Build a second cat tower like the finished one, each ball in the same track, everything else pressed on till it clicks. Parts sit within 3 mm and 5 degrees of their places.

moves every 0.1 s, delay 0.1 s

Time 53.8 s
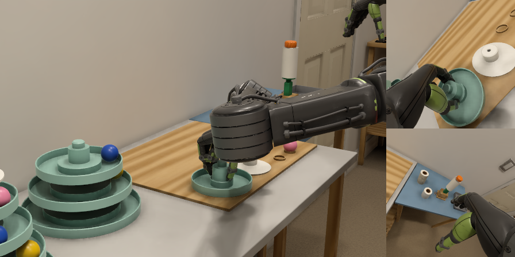C519 R625574664500600500437500578096t515488623i521606624m504606625r487607622l472604602e703567638 L516637559500600500564500423037t515479624i524427625m506429625r490460563l479461557e518581463

L492464496i498514497l500500498
L484456492500499500500t503472492i498515497r500500497l500500498
L475456489t503468490i498516496m500515495l500500498
L467460486500499500500t504465488i498518495m499516494r499500497l500499498
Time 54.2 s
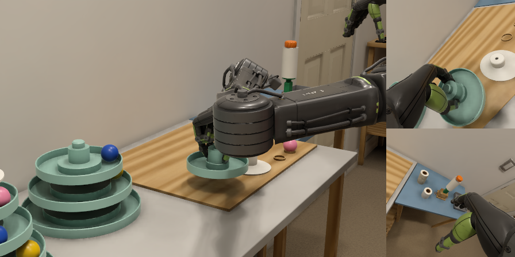C519 R625574664500600500437500578096t515488623i521606624m504606625r487607622l472604602e703567638 L512623557500600500564500423036t515480624i524428625m506429625r491460560l479461554e518578461

L461466483500498500500t504463487i497519494m499517493r499499498l500499498
L457471482500498500500t504464487
L456475481500498500500m500517494r500499499l500499499
L455477481501497500500
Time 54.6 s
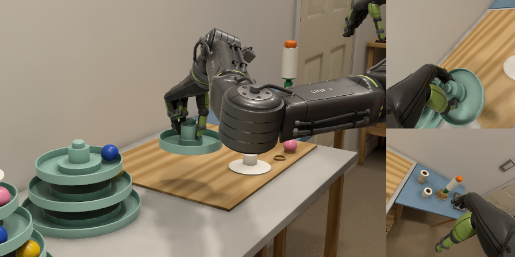C519 R625574664500600500437500578096t515488623i521606624m504606625r487607622l472604602e703567638 L495608550500600500566500425036t515479624i523428625m505429625r490459558l479460552e521574457

L454479481501497500500
L453480481500498500500r500499499l500499499
Re500500499 L453482481500498500500e496496508
L453483480500497501500e495495510
